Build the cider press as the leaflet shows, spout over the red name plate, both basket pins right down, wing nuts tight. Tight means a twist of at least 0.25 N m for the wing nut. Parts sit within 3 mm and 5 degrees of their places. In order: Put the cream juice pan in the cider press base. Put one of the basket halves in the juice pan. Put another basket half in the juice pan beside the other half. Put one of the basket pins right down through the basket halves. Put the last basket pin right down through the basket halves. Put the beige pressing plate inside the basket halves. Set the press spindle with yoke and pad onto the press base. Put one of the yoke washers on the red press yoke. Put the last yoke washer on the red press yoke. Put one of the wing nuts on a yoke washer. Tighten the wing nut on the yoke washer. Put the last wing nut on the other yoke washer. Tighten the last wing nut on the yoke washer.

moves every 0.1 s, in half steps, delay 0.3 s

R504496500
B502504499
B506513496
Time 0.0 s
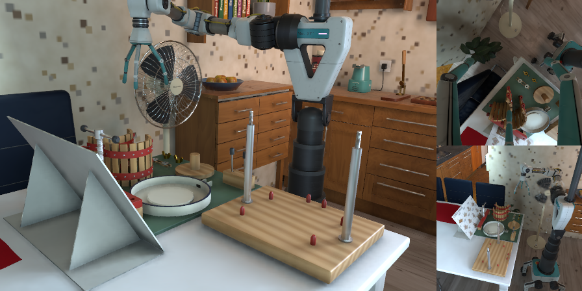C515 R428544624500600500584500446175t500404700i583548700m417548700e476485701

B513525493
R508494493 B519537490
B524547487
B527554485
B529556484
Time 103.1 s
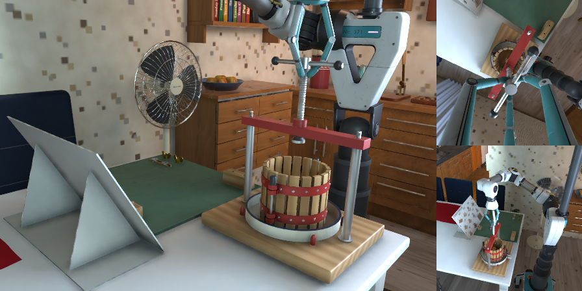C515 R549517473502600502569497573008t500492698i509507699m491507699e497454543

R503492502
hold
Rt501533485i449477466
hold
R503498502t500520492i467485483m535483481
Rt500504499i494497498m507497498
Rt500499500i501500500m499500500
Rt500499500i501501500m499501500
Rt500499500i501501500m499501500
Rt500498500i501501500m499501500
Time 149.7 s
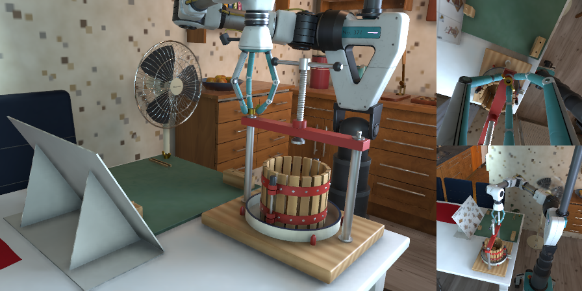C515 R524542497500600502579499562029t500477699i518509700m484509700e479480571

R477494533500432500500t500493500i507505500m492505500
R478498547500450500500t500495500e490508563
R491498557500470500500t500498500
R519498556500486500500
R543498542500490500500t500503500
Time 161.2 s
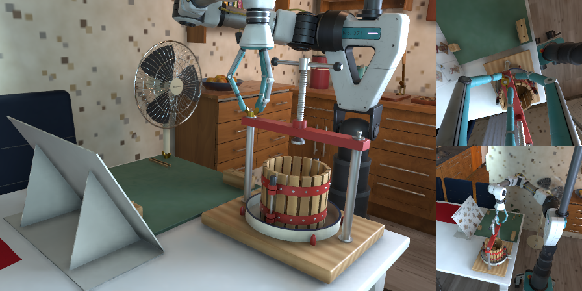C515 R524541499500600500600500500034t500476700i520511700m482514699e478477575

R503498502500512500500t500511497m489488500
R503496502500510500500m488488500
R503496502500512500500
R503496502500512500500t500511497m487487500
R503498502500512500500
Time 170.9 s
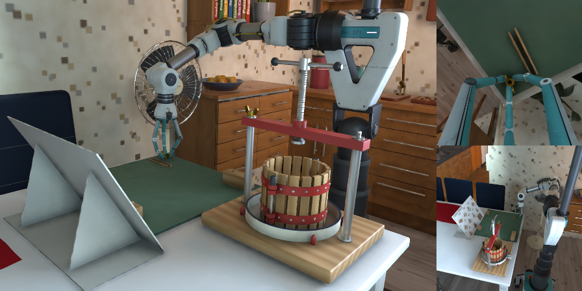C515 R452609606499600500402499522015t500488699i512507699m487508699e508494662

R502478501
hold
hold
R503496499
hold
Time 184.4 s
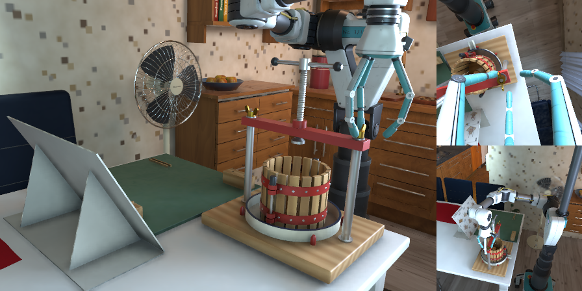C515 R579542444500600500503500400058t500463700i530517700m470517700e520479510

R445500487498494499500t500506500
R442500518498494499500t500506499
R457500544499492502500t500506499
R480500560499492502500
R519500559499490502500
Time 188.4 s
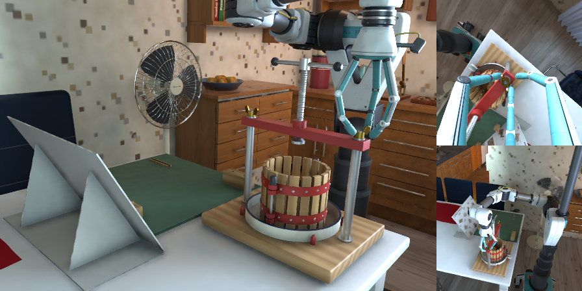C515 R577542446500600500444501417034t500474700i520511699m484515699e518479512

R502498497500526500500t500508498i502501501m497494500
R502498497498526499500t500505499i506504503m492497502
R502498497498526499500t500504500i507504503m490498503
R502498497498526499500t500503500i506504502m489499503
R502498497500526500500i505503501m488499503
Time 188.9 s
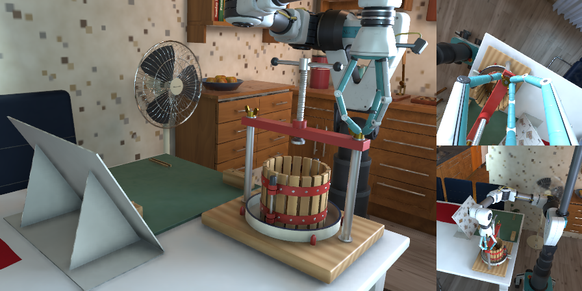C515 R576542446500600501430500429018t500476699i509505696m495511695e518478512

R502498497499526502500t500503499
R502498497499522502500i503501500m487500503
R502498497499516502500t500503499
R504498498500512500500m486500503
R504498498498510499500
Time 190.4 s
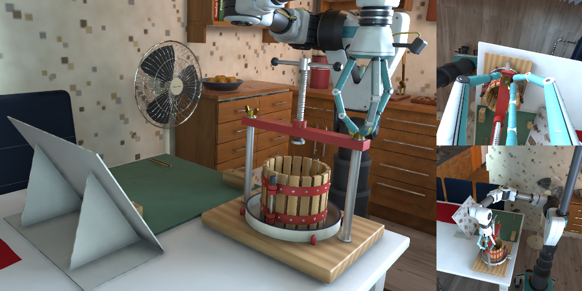C515 R575542447500600501411500454024t500473700i514508698m497512695e517478512

R503500495500512500500t500504499m485498503
R505500496499510502500i502501500
R504498498499510502500m485499504
R504498498497512501500t500505499i499500500m486498503
R502498497498518499500t500507499i497498500m488497503
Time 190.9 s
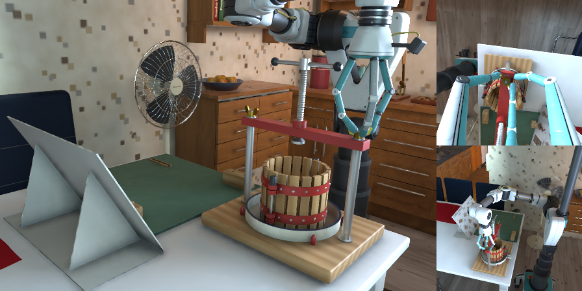C515 R575542446500600501409501459027t500472700i518510698m496512695e517478512

R502498497498522499500m489496503
R500500496498526499500m488497503
R500500496498526499500t500505499i501500500m487497503
R500500496500522500500t500507498i501501500m486498503
R503500495500518500500t500506499i502501501m484498504
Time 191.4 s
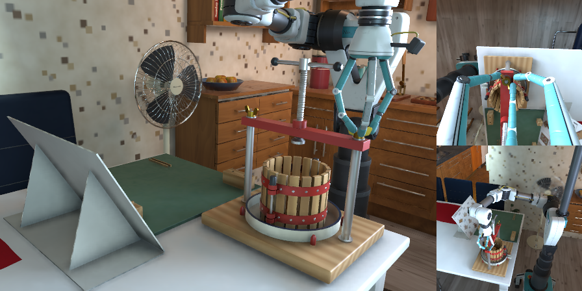C515 R575542447500600501405500468026t500473700i516509698m497512695e517477512

R503498495499514502500
R503498495497512501500i502501500
R501500498497512501500i499500500m486497504
R499500502500512500500i499500500
R497500505500516500500i499500500
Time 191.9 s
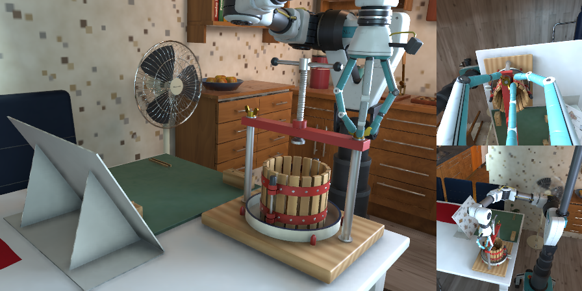C515 R575542446500600501402500480028t500472700i518510699m497513696e517477512

R497500505500520500500
R497500505500524500500
R499500506500524500500
R498500508500526500500i501500500
R500502509500526500500t500506499i502501500m486497503
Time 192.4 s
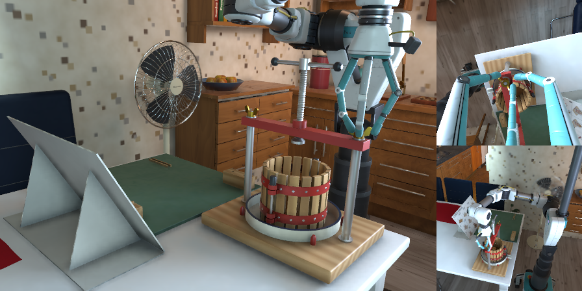C515 R575542445500600500400500491030t500471701i517510699m495514696e517477513

R501502510500524500500m486498503
R501500510500524500500
R503500511500524500500t500499500i502501500m482503504
R503500511500524500500m479504505
R504500509500524500500m475505506
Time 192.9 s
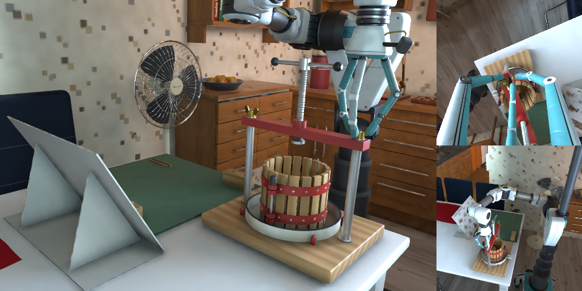C515 R574542445500600500400500509025t500478699i519511699m497512696e516476513

R503500511500526500500t500499500m471504506
R503502511500526500500m468504506
R505502512500526500500m464504507
R507502513503524499500m461505507
R506502515503524499500m457505507
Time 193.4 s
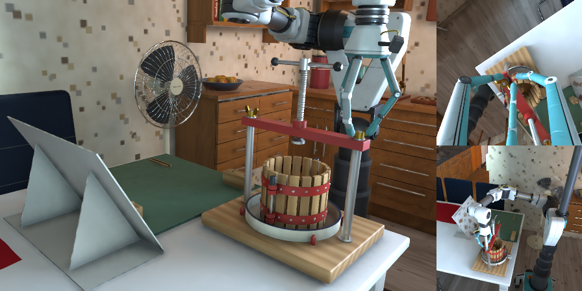C515 R573542445500600499404500527027t500477699i520512699m498513695e516476514

R507502516503524499500m454505507
R509502517500524500500m451505507
R511502518500524500500m447506507
R512502519500524500500m444507506
R512504519503518499500m441507506
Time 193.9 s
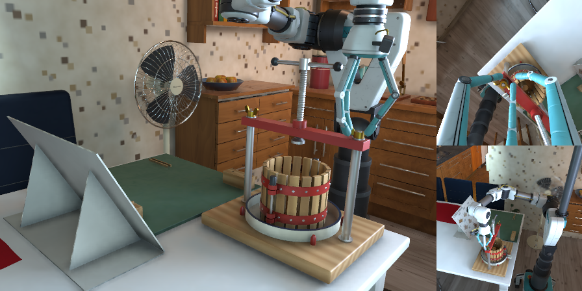C515 R572542445500600500410500544027t500476700i520512699m497512695e515475514

Rm438507505
Rm437506505
Rm437505505
Rm437504505
R521504519501496498500m436503504
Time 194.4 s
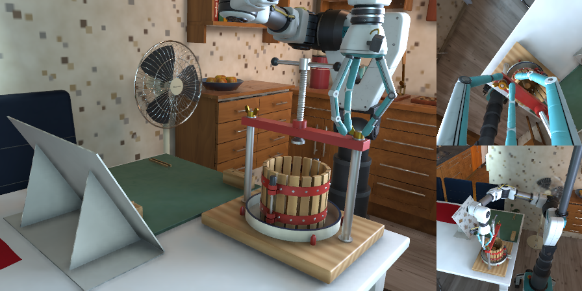C515 R571542445500600499417500556026t500476700i520512699m496511695e515475515

R522504517501482498500m436502504
R523504516501462498500m435502504
R525504512503432499500m435500504
R528504511502406501500m435499503
R528504511502390501500m436498502
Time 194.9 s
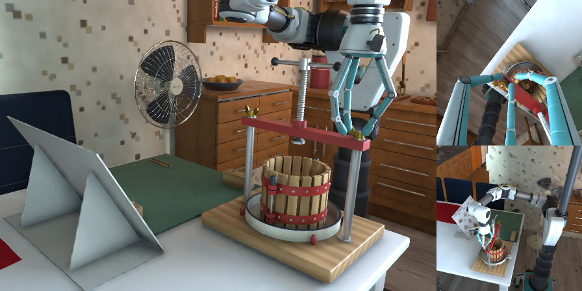C515 R571542445500600499414500551026t500476700i520512699m494510696e515475515

R524506514502384501500m438497502
R519506515503384499500
R516506516503386499500
R512506520503406499500
R505504524502428501500t500494501i502501500m489498498
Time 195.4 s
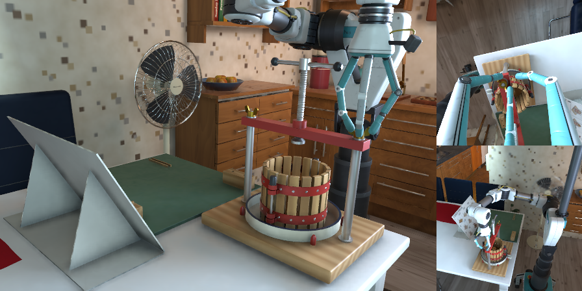C515 R575541444500600499402499482033t500477699i520512699m482511698e517476513

R497502526502442501500t500488503m533500501
R492498526502450501500t500490502i497498499m513523501
R491492525502456501500t500504498i479488493m521512500
R488484525502466501500t500511495i471483488m523500496
R486474524502478501500t500518492i468482485m536483493
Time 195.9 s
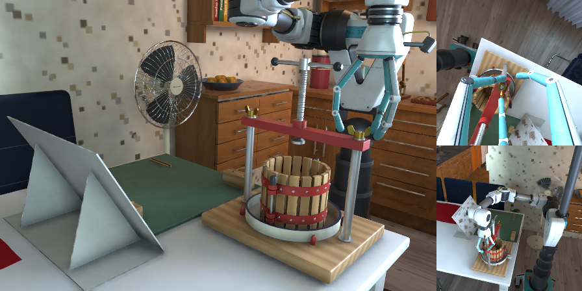C515 R579542443501600499429500430047t500486697i522513699m450510701e518478512

R482468520t500482504i519511506m509496500
R482464515t500477506m503499502
R486466513t500473506
R492476518t500476505i510505503
Rt500494501
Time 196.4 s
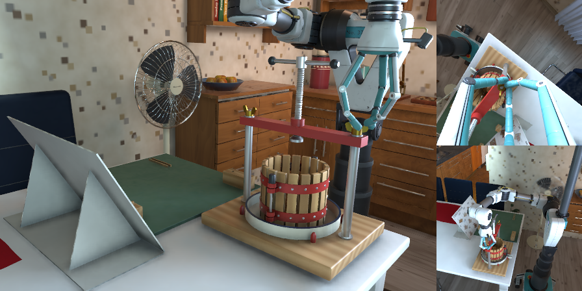C515 R579539444501600499442500419014t500489696i502503693m478513698e518478512

Rt500506499
R505500496t500509498
Rt500507499
hold
hold
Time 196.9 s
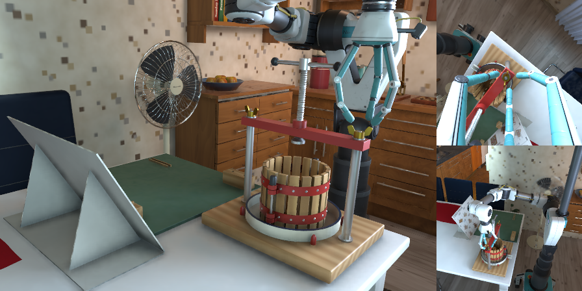C515 R577536446501600500443500418042t500469700i522513700m477513700e518476512

hold
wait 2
R502512501t500503499i497498499m503498499
R501524503t500510497i488493496m511493496
R498532503t500502500i498499500m502499500
R501530503t500512496i485492495m515491495
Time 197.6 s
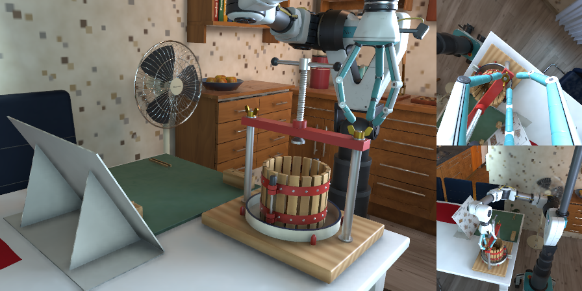C515 R577536446500600500443500418039t500474700i522513700m477513700e519476512

R503520502t500497501i504503502m496502502
Rt500498501
Rt500493503
Rt500498501m497502501
hold
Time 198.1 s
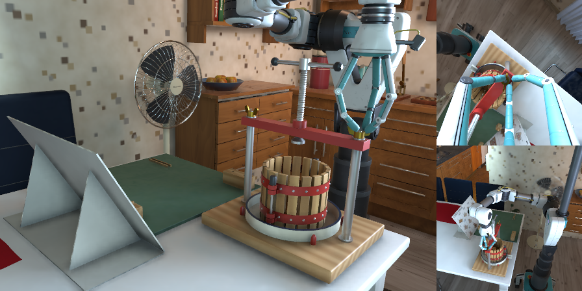C515 R577541446500600500443500418014t500484697i510506696m490506696e517479512

R502498501499502502500
R500498500499516502500
R500498500500532500500
R498498499500544500500
R498498499500546500500
R498498499500540500500
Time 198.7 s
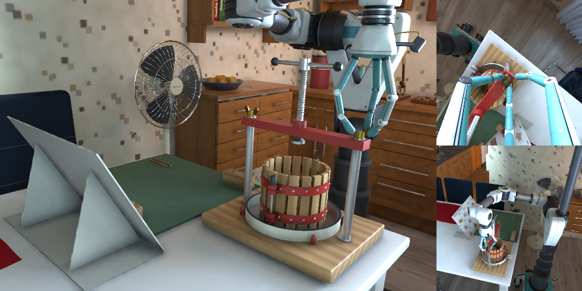C515 R576542446500600500441500419031t500478699i518511699m481511699e517479512

R500498500500532500500
R500498500500526500500
R502498501500524500500
R502498501500524500500t500501500
R503498499500524500500
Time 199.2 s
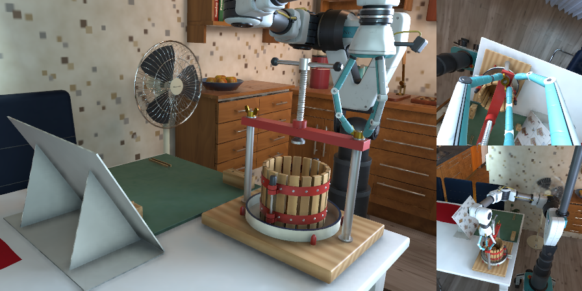C515 R576542446500600500420500441031t500478700i518511699m481511699e517478512

R501498498500526500500
R501498498500526500500t500503499m497497500
R501498498500526500500
R501498498499526502500t500505499m495495501
R501498498499526502500t500506499m493494501
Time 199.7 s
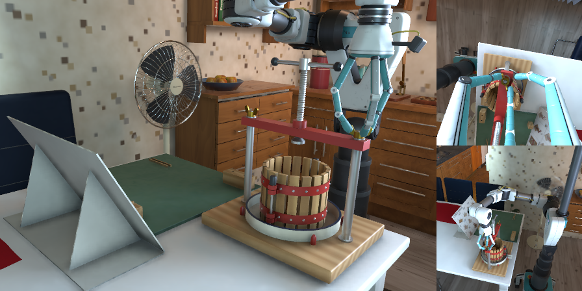C515 R575542446500600500410500456032t500476700i518511699m484513699e517478513

R502498497499524502500
R502500497500520500500t500508498m490494501
R503500495500516500500t500509498m488493501e502492501
R503500495500514500500t500510498m487493502
R503498495499512502500t500510497m486493502
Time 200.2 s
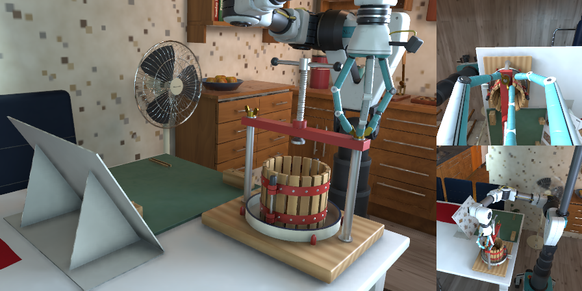C515 R574542447500600500404500472032t500474700i518511699m488515699e517478513

R503500499500498500500t500511497m484492502
Rt500512497m483492502
Rt500512497m482491502
R503498499t500513497m481490502
Rm481489502
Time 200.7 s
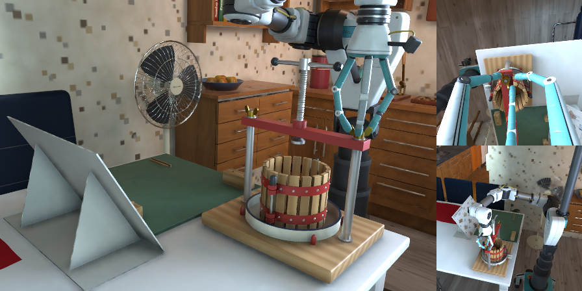C515 R574542447500600501402500478031t500474700i518511699m489516698e517477513

Rt500513497m480489502
Rt500512497i502501500m477489502
R503498495497500501500m476488502
R504498493497488501500m475488501
R508498493497456501500t500513497m474487501
